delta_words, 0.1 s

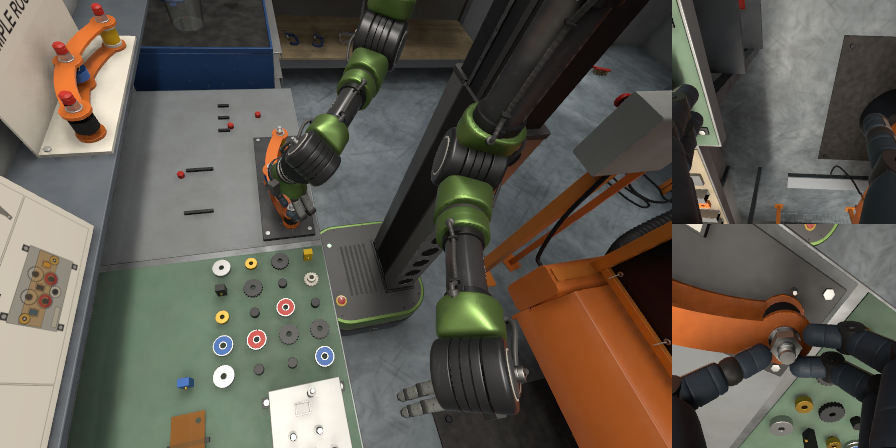R -34 639 427, 4 100 -4, 74 -5 -67, 16, tips 0 -17 126, 12 21 131, -12 11 127. L 257 572 32, -1 100 -9, 99 2 13, 126, tips 0 75 145, 12 -74 147, -12 -74 147. Base. Camera 702, 10 84 53, 99 -12 0

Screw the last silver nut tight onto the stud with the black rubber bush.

R right 0 tipaway 0 close 1t500500500i500499500m500503501 L right 0 B500500500
